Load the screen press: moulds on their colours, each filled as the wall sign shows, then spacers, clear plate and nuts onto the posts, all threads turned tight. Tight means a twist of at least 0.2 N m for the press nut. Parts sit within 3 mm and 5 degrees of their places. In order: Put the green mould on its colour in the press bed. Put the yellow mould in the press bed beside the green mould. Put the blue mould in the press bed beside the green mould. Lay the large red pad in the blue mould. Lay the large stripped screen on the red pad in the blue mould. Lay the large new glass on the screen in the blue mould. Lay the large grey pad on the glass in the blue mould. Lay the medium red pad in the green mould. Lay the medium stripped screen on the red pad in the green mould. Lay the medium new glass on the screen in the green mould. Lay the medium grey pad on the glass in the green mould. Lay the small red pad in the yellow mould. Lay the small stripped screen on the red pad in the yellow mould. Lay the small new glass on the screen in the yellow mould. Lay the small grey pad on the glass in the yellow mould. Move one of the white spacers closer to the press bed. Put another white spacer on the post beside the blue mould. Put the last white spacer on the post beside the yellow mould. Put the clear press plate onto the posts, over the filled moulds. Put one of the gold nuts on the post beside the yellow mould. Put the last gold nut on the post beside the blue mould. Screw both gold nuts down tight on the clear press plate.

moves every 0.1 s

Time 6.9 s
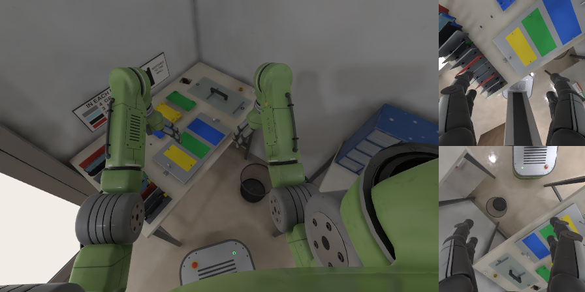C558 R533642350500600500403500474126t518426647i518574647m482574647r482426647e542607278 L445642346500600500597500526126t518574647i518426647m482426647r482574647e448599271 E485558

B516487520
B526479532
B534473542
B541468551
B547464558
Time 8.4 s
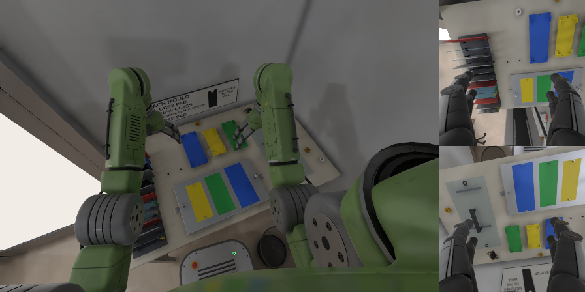C558 R533643349500600500403500474126t518426647i518574647m482574647r482426647e541607277 L445643345500600499597500526126t518574647i518426647m482426647r482574647e447599269 E485558

B506495508
hold
hold
hold
hold
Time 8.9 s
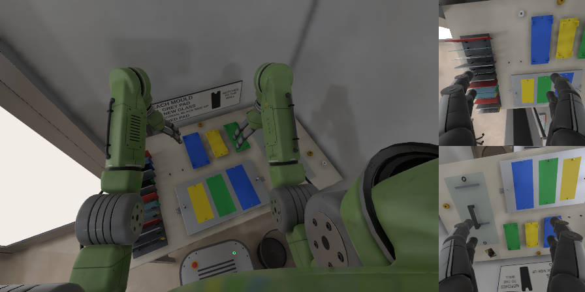C558 R534642351500600500403500474126t518426647i518574647m482574647r482426647e543607280 L446642346500600500597500526126t518574647i518426647m482426647r482574647e449599272 E485558

hold
hold
hold
hold
hold
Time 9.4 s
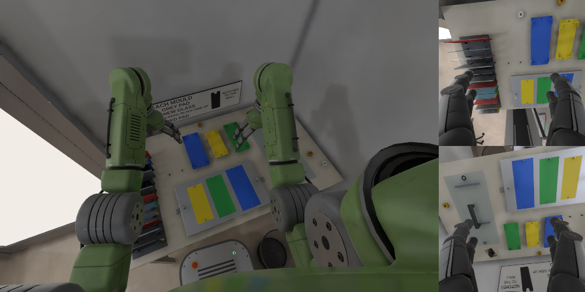C558 R533642350500600500403500474126t518426647i518574647m482574647r482426647e542607278 L446643346500600500597500526126t518574647i518426647m482426647r482574647e448599271 E485558

R498503504t500505500i500495500m500495500r500505500
R496509512500499500500t500511500i500489500m500489500r500511500
R493520524500498500500t500511500i500489500m500489500r500511500
R491530533500497500500t500509499i500489499m500489499r500511499e495513526
R490537537501497500500t500506500i500489500m500489500r500511500
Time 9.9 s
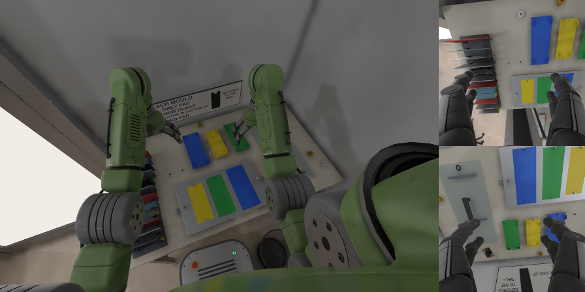C558 R531650360500600499404500472105t518439647i518560647m482560647r482440647e541611288 L446642346500600500597500526126t518574647i518426647m482426647r482574647e448599272 E485558

R489540537501497500500t500505500i500496500m500496500r500504500
R489541536502497500500t500506500i500496500m500496500r500504500
R490542535502497500500t500498500i500494500m500494500r500506500
R490543534502497501500t500510501i500476499m500476499r500524499
R490543534502497501500t500501500i500499500m500499500r500501500
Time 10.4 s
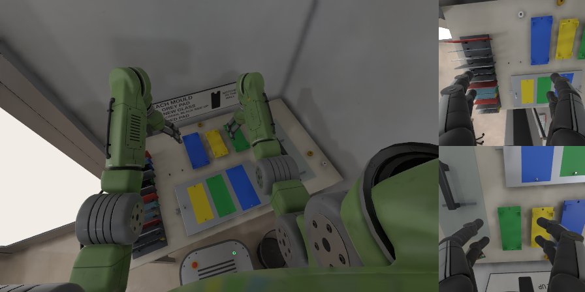C558 R525673379500600498406500467085t518445647i518546647m482546647r482454647e538618304 L446642346500600500597500526126t518574647i518426647m482426647r482574647e448599271 E485558

R490543532502497500500t500502500i500506500m500506500r500494500
R491541529502497500500t500498499
R494532520
R497520511502499501500
R499509504
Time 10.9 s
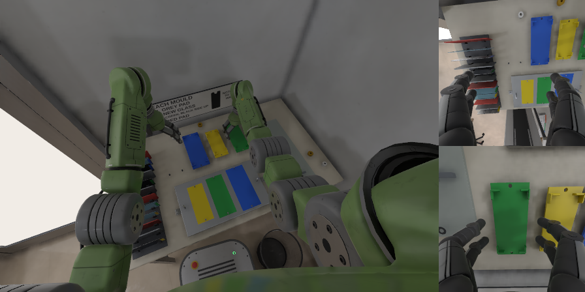C558 R522691392500600499407500463088t518447647i518552647m482552647r482448647e535616317 L446642346500600500597500526126t518574647i518426647m482426647r482574647e448599270 E485558

hold
hold
hold
hold
R500502499
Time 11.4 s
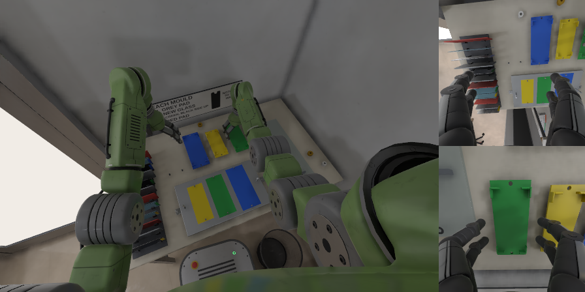C558 R522692393500600500407500463089t518447646i518552647m482552647r482448647e535616317 L446642346500600500597500526126t518574647i518426647m482426647r482574647e448599271 E485558

R500505499
R500510499500501500500
R500513499
R501513499
R501511499
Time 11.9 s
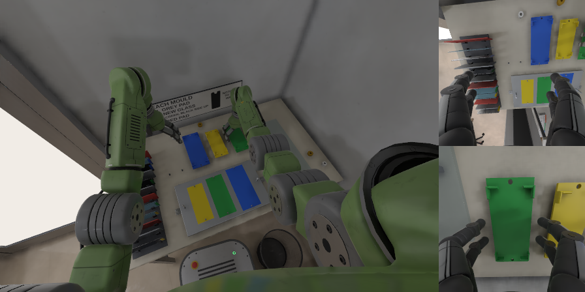C558 R522698393500600500407500463089t518447646i518552647m482552647r482448647e535616319 L446642346500600500597500526126t518574647i518426647m482426647r482574647e448599271 E485558

R500508498
R500505498
hold
R500500499
hold
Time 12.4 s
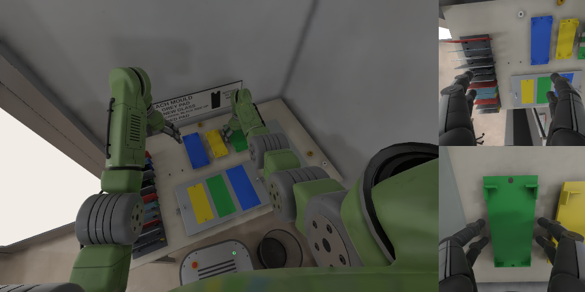C558 R522701393500600500407500463089t518447646i518552647m482552647r482448647e535615320 L446642346500600500597500526126t518574647i518426647m482426647r482574647e448599271 E485558

Rt500506500i500498500m500498500r500502500
Rt500508500i500492500m500492500r500508500
Rt500506500i500489500m500489500r500511500
Rt500502500i500496500m500496500r500504500
Ri500495500m500495500r500505500
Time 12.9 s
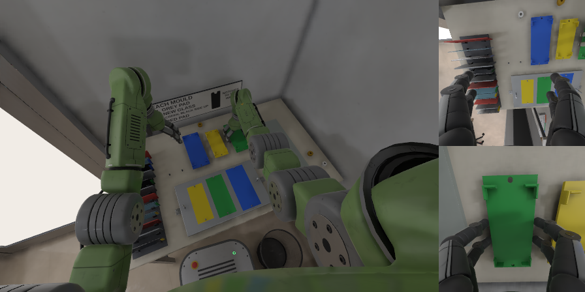C558 R522701393500600500407500463074t518454647i518544647m482544647r482455647e535615320 L446642346500600500597500526126t518574647i518426647m482426647r482574647e448599271 E485558

Ri500501500m500501500r500500499
Rt500502500
Rt500504500
Rt500505500
Rt500503500i500494500m500494500r500506501
Rt500506500i500487499m500488499r500511500
Rt500508499i500483498m500484498r500515499
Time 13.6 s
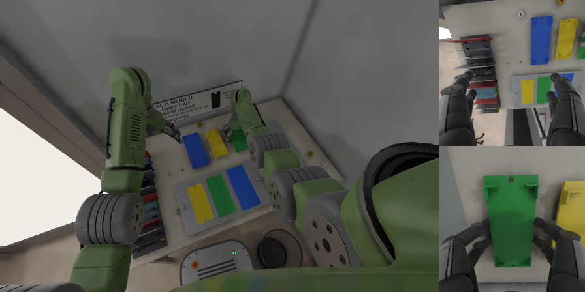C558 R522701393500600500407500463072t518456647i518544647m482544647r482456646e535615320 L446642346500600500597500526126t518574647i518426647m482426647r482574647e448599271 E485558

hold
Rt500509499i500486499m500487499
Ri500487499
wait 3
R500498498
R500497497
hold
hold
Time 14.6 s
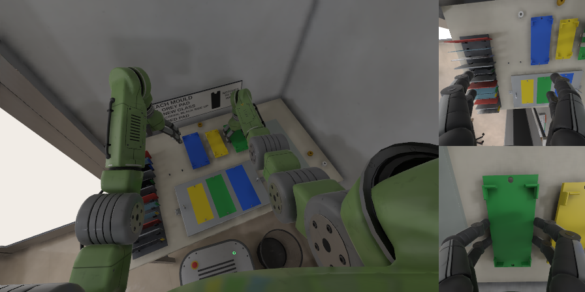C558 R522700393500600500407500463071t518456646i518543646m482543646r482456646e535616319 L446642346500600500597500526126t518574647i518426647m482426647r482574647e448599271 E485558

hold
R500495498
R500491497
R498483491
R496478482
R492478468
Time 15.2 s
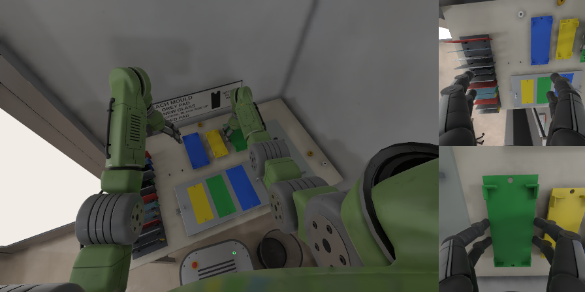C558 R521694389500600500407500463071t518456646i518543646m482543646r482456646e535619313 L446642346500600500597500526126t518574647i518426647m482426647r482574647e448599270 E485558

R489483454
R486489446
R485494443
R485498442
R486500442
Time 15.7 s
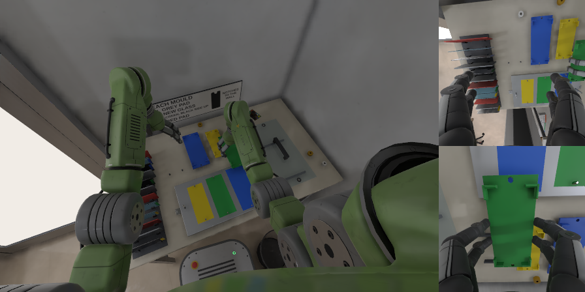C558 R514689363500600501407500463071t518456646i518543646m482543646r482456646e536630288 L446642346500600500597500526126t518574647i518426647m482426647r482574647e448599271 E485558

R486501442
R485502443
R485504442e511504458
R485505442e514502460
R486507444e516503464
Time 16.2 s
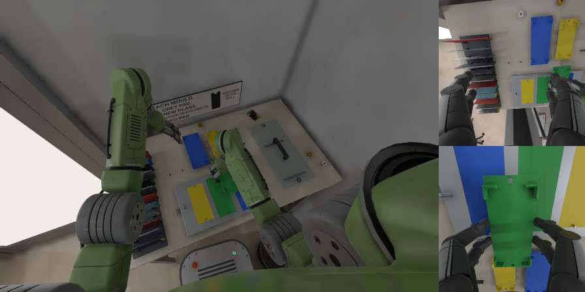C558 R507691334500600501407500463071t518456646i518543646m482543646r482456646e542634264 L446643346500600500597500526126t518574647i518426647m482426647r482574647e448599271 E485558

R488510449e517504469 L500500499
R491509463e513502479
R495507477
R497504489
R499501496500499500500
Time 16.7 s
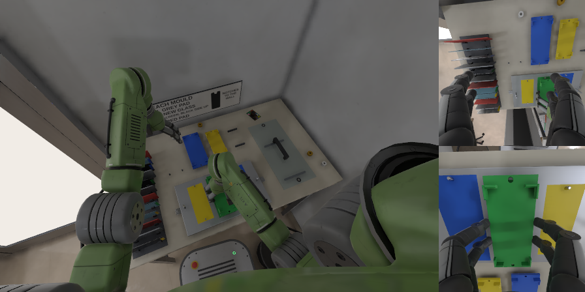C558 R502695317500600500407500463071t518456646i518543646m482543646r482456646e548635254 L446643346500600500597500526126t518574647i518426647m482426647r482574647e448599272 E485558

hold
hold
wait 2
R500500499
hold
R500500499
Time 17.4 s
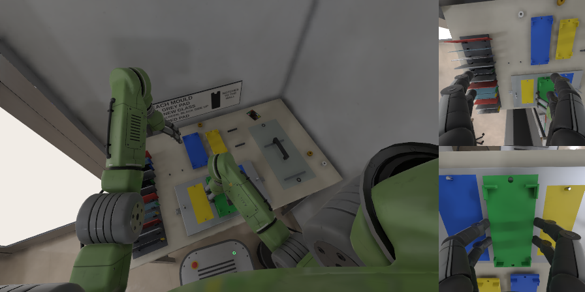C558 R502695317500600500407500463071t518456646i518543646m482543646r482456646e548635254 L446643346500600500597500526126t518574647i518426647m482426647r482574647e448599272 E485558

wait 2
R500500499
R499501499
R498503500500501500500
R497504500
R498505500
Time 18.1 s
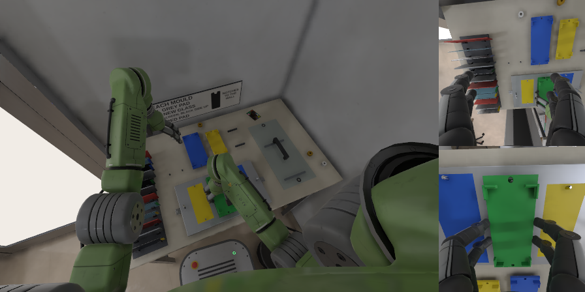C558 R502697317500600500407500463071t518456646i518543646m482543646r482456646e548635255 L446643346500600500597500526126t518574647i518426647m482426647r482574647e448599272 E485558

R499505499
R499505499
R500503499t500507500i500490500m500490500r500511499
R500501499t500502500i500497500m500497500r500504500
Rt500499500i500501500m500501500r500499500
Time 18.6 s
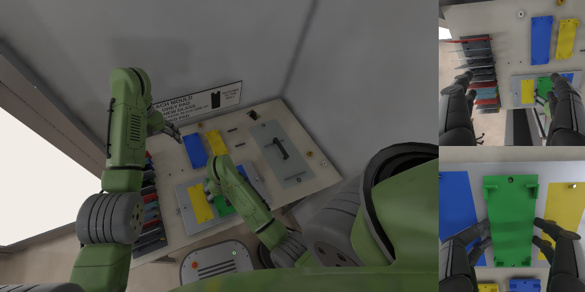C558 R501699317500600500407500463072t518456647i518544647m482544647r482456647e548636255 L446643346500600500597500526126t518574647i518426647m482426647r482574647e448599272 E485558

Rt500499500i500501500m500501500r500499500
Rt500498500i500502500m500502500r500498500
Rt500498500i500502500m500502500r500498500
Rt500495500i500505500m500505500r500495500
Rt500496500r500496500
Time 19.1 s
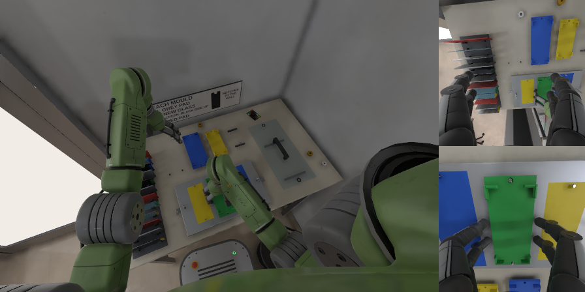C558 R501699317500600500407500463081t518451647i518548647m482548647r482451647e548636255 L446643346500600500597500526126t518574647i518426647m482426647r482574647e448599272 E485558

Ri500504500
Ri500502500
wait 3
R501497499
R500492501
R499484507
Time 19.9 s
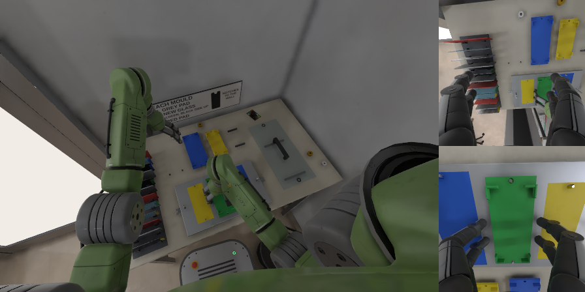C558 R501697317500600500407500463084t518450647i518550647m482550647r482450647e547636255 L446643346500600500597500526126t518574647i518426647m482426647r482574647e448599272 E485558

R499478516t500501500i500499500m500499500r500501500
R498478531t500505500i500494500m500494500r500507500
R496482545t500502500i500498500m500499500r500501500
R495488554
R496493557r500498500
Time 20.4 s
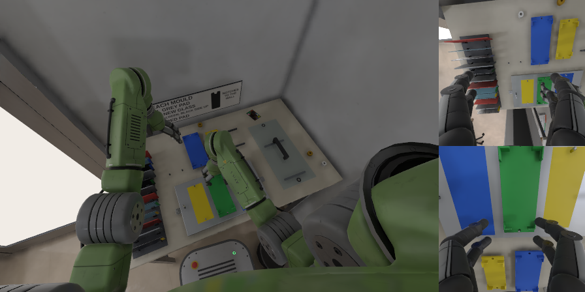C558 R500688336500600500407500463079t518452647i518547647m482548647r482452647e538633270 L446643346500600500597500526126t518574647i518426647m482426647r482574647e448599272 E485558

R496497557t500499500
R496499556
R496501556
R496503556
R496505554
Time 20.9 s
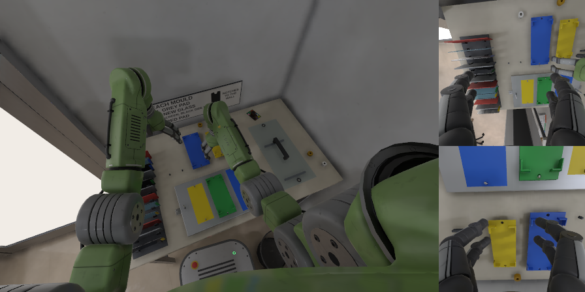C558 R498688366500600499407500463080t518452647i518548647m482548647r482452647e529627296 L446643346500600500597500526126t518574647i518426647m482426647r482574647e448599271 E485558

R496508550
R497508537
R498506522
R499504508
hold
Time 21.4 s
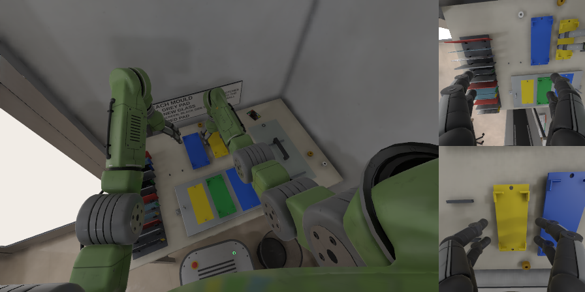C558 R496692383500600500407500463080t518452647i518548647m482548647r482452647e524618311 L446643346500600500597500526126t518574647i518426647m482426647r482574647e449599270 E485558

hold
hold
hold
hold
R500502499
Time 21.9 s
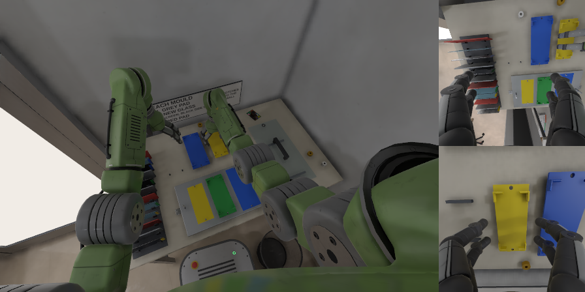C558 R496692383500600500407500463080t518452647i518548647m482548647r482452647e524618311 L446643346500600500597500526126t518574647i518426647m482426647r482574647e448599271 E485558

R500505498
R500510498
R500513499
R501514499
R501513498500501500500
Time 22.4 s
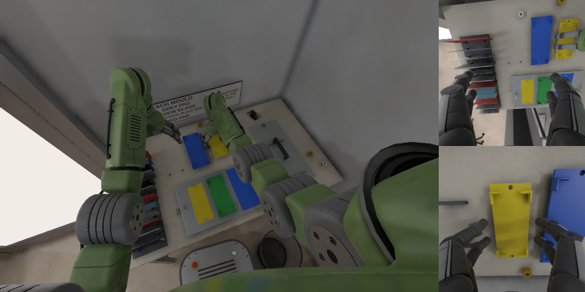C558 R496698383500600500407500463080t518452647i518548647m482548647r482452647e524619312 L446643346500600500597500526126t518574647i518426647m482426647r482574647e448599271 E485558

R500509499
R500506498
hold
hold
hold
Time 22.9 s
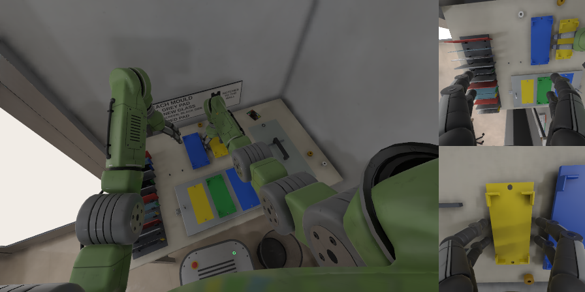C558 R496701383500600500407500464080t518452647i518548647m482548647r482452647e524619313 L446643346500600500597500526126t518574647i518426647m482426647r482574647e448599271 E485558

Rt500503500i500497500m500497500r500503500
Rt500508500i500492500m500492500r500508500
Rt500501500i500498500m500498500r500502500
Rt500504500i500493500m500493500r500507500
Rt500502500i500498500m500498500r500502500
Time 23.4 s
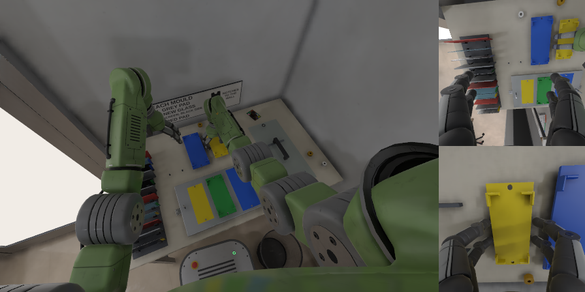C558 R496701383500600500407500464068t518457647i518542647m482542647r482458647e524619313 L446643346500600500597500526126t518574647i518426647m482426647r482574647e448599271 E485558

Rt500504500i500495500m500495500r500505500
Rt500505500i500496500m500495500r500501500
Rt500501500i500498500m500498500r500502500
Rt500504499i500493499m500494499r500507499
Rt500508499i500488499m500488499r500513499
Rt500510499i500486498m500486498r500515498
Ri500486498
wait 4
R501498499
hold
hold
hold
R500496499
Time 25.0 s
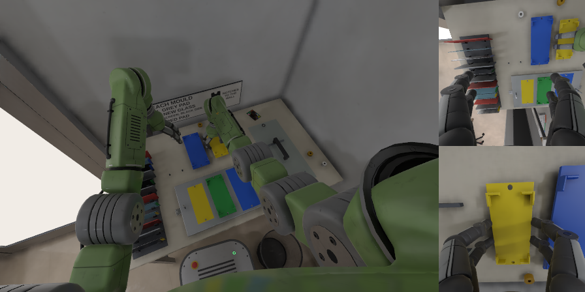C558 R496701383500600500407500464063t518460646i518539646m482540646r482460646e524619313 L446643346500600500597500526126t518574647i518426647m482426647r482574647e448599271 E485558

R500491498
R498483492
R497477483
R494477468
R491480455
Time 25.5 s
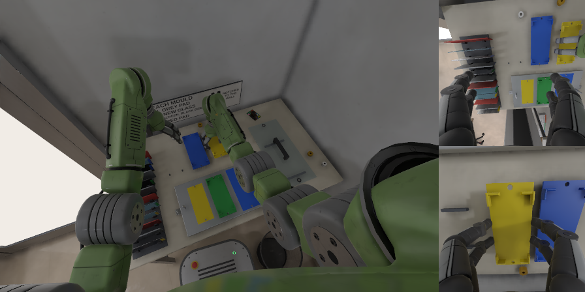C558 R495693376500600501407500464063t518460646i518539646m482540646r482460646e525623304 L446643346500600500597500526126t518574647i518426647m482426647r482574647e448599270 E485558

R489486447
R488492444
R487496443
R487498443
R487500443499499500500
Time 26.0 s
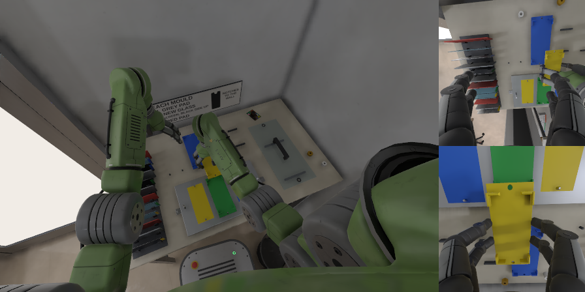C558 R489688348500600501407500464063t518460646i518539646m482540646r482460646e530631282 L446643346500600500597500526126t518574647i518426647m482426647r482574647e448599271 E485558

R488502442
R488504442
R488506443
R489510446e515502476 Le500501501
R490514452
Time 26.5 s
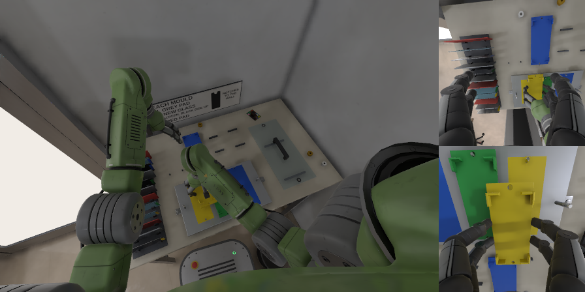C558 R482691319500600501407500463063t518460646i518539646m482540646r482460646e538635265 L446643346500600500597500526126t518574647i518426647m482426647r482574647e448599272 E485558

R493514465
R496511478
R498506490
hold
hold
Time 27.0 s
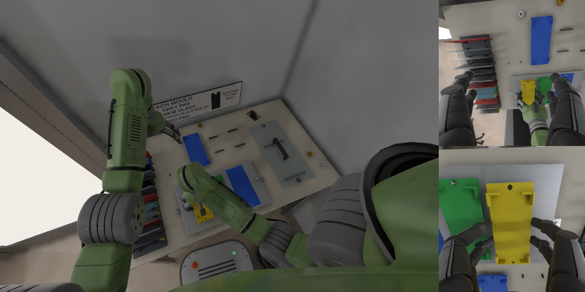C558 R480696309500600500407500463063t518460646i518539646m482540646r482460646e541637261 L446644346500600500597500526126t518574647i518426647m482426647r482574647e448600272 E485558

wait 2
R500500499
R500501499
R500503499500501500500
R501504499
R501504499
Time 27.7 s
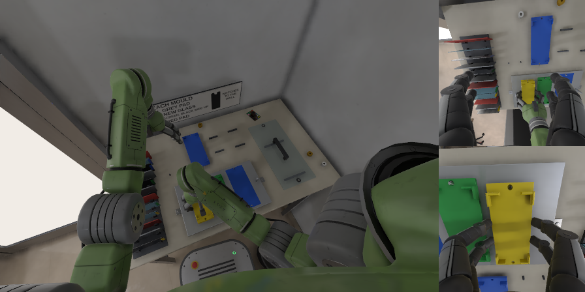C558 R480698309500600500407500464063t518460646i518539646m482540646r482460646e541637261 L446643346500600500597500526126t518574647i518426647m482426647r482574647e448600272 E485558

R500504499
R500504499
Rt500507499i500490499m500490499r500510499
Rt500502500i500497500m500497500r500504500
R500500499t500499500i500501500m500501500r500499500
Rt500499500i500501500m500501500r500499500
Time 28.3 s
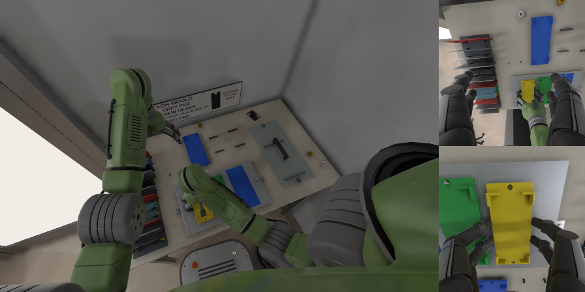C558 R480699309500600500407500464065t518459647i518540647m482541647r482459647e541638261 L446643346500600500597500526126t518574647i518426647m482426647r482574647e448600272 E485558

Rt500498500i500502500m500502500r500498500
Rt500498500i500502500m500502500r500498500
Rt500496500i500505500m500505500r500495500
Rm500504500r500496500
hold
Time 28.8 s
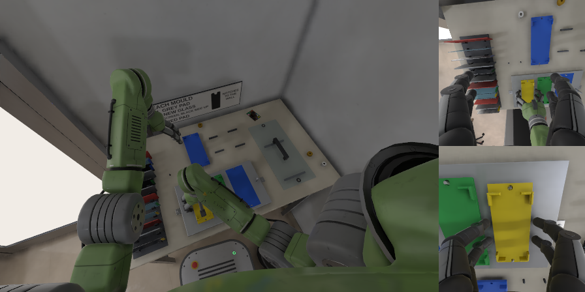C558 R480699309500600500407500464074t518455647i518545647m482545647r482455647e541638261 L446643346500600500597500526126t518574647i518426647m482426647r482574647e448600272 E485558

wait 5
R501500500
hold
hold
R500500499
hold
L500500499500499500500t500497500i500503500m500503500r500497500
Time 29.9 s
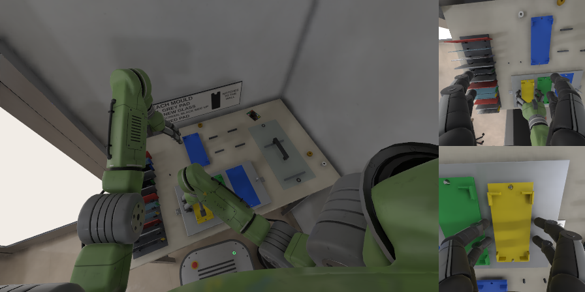C558 R480700309500600500407500464075t518454647i518546647m482546647r482454647e541638262 L446644346500600500597500526126t518574647i518426647m482426647r482574647e448600272 E485558

R500497499 L497500499500493500500t500492500i500509500m500509500r500491500
R500493500 L493501499500486500500t500488500i500512500m500512500r500488500
R499484507 L487504500500473500500t500490500i500511500m500511500r500489500
R498477516t500497500i500503500m500503500r500497500 L482506501500461500500t500492500i500511500m500511500r500489500
R496478530t500492500i500508500m500508500r500492500 L478507501500455500500t500494500i500511500m500511500r500489500
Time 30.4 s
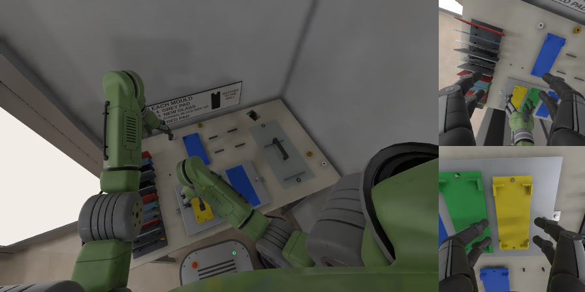C558 R479692314500600500407500464079t518452647i518547647m482547647r482453647e539636263 L439646347500600499575500567099t518559647i518443647m482443647r482557647e446603273 E485558

R494482543t500490500i500510500m500510500r500490500 L477507501500453501500t500495500i500511500m500511500r500489500
R492488552 L476508501500452501500t500494500i500511500m500511500r500489500
R492493555 L477508501500451501500t500493500i500511500m500511500r500489500e491509505
R493497556e485495522 L477508501500451501500t500492500i500511500m500511500r500489500e491507504
R493499556e476483541 L478508501500452500500t500491500i500512500m500512500r500488500
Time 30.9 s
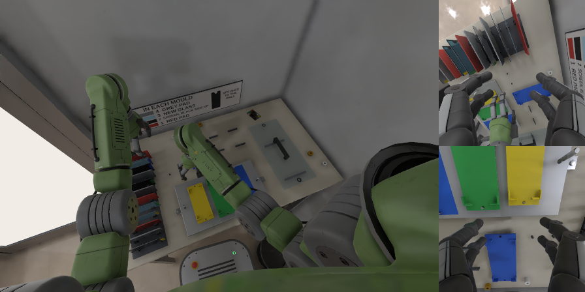C558 R476687341499600500407500464096t518444647i518556647m482556647r482444647e527631280 L427649347500600499495501600071t518548647i518460647m482460647r482540647e442607275 E485558

R492501555500499499500e475479545 L478507500501452500500t500491500i500512500m500512500r500488500e494504504
R492502555 L478508500500451501500t500491500i500512500m500512500r500488500
R493506552 L478510500500451501500t500490500i500513500m500513500r500487500
R493507549 L478509501500452501500t500488500i500513500m500513500r500487500
R495508536 L478510501500452500500t500488500i500512500m500512500r500488500
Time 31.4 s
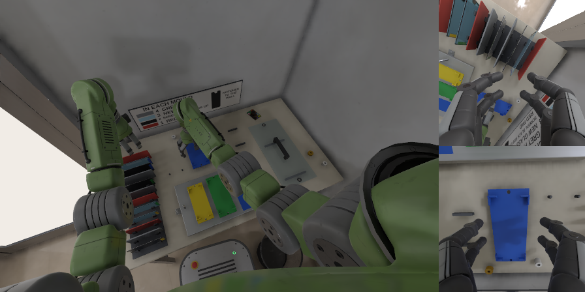C558 R472690369501600499407501463096t518444647i518556647m482556647r482444647e514619304 L415654348500600499419500559036t518531647i518479647m482479647r482521647e437611277 E485558

R497506521 L479510501500451500500t500487500i500506500m500506500r500494500
R500504508 L480510500501451500500t500487500i500504500m500504500r500496500
L480510500501451501500t500496499i500507498m500507498r500493498
L480511500500452501500t500488495i500521491m500521491r500479491
L480512500500452500500t500498499i500501499m500501499r500499499
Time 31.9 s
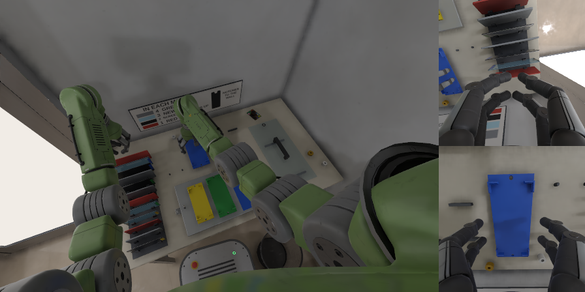C558 R471691373501600500407500463096t518444647i518556647m482556647r482444647e512615309 L403660349500600499403500474003t518514644i518495643m482494643r482506643e432617280 E485558

L480513501500452500500t500490497i500509496m500509496r500491496
L480513501500451501500t500502502i500489504m500492503r500508503
L482514501500451501500t500502502
L483516500501451500500
L485517500501451500500
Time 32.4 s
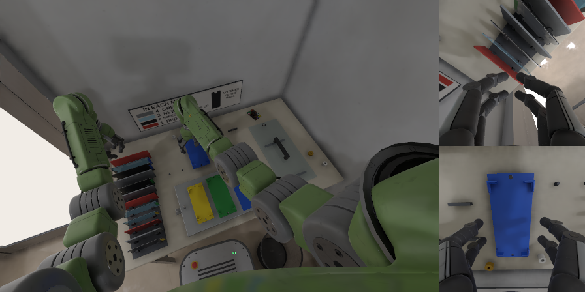C558 R471691373501600500407500463096t518444647i518556647m482556647r482444647e513616308 L393669350501600499459500409013t518515646i518486646m482486646r482514646e426621282 E485558

L487518499500451501500
L490519499500453501500
L493519500501456501500
L496514500501467500500
R501499499 L499508499501478500500
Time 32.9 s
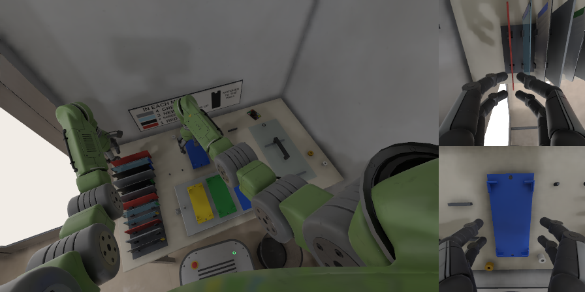C558 R471691373501600500407500463096t518444647i518556647m482556647r482444647e513616309 L388678350501600500531500405014t518515646i518485646m482486646r482514646e424623282 E485558

L501504498500489500500
hold
hold
L501498499
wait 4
L502498499
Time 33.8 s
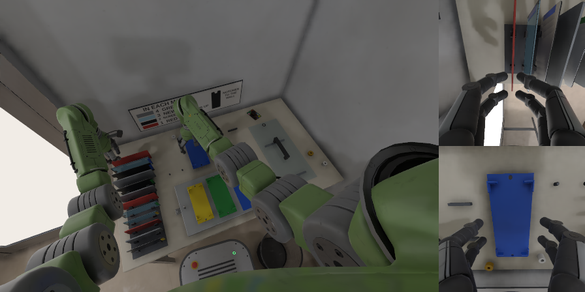C558 R471691373501600500407500463096t518444647i518556647m482556647r482444647e512615309 L388679350501600500537499407014t518515646i518485646m482486646r482514646e424623282 E485558

R502499499 L503498498
hold
hold
hold
R501502499
R502505499
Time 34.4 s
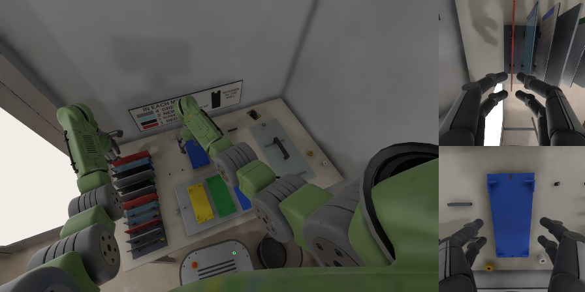C558 R471692373501600500407500464096t518444647i518556647m482556647r482444647e512616309 L389678350501600500537499407014t518515646i518485646m482486646r482514646e424624282 E485558

R502510499
R502514500
R501514500
R501513499
R501509499
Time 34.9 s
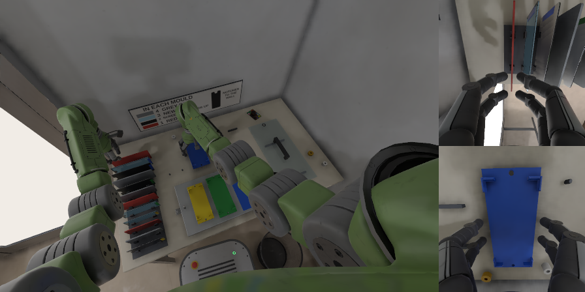C558 R471699373501600500407501463096t518444647i518556647m482556647r482444647e512615310 L389678350501600500537499407014t518515646i518485646m482486646r482514646e424624282 E485558

R501505498
R502502499 L501498499
hold
hold
Rt500506500i500497500m500497500r500503500
Rt500508500i500492500m500492500r500508500
